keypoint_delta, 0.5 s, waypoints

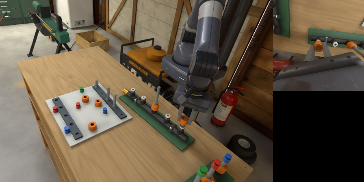R 221 470 479, 0 100 1, -91 0 41, 28. Base. Camera 577, 6 60 80, 100 -10 0

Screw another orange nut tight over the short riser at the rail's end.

R501522500474500512525500489 B500500500
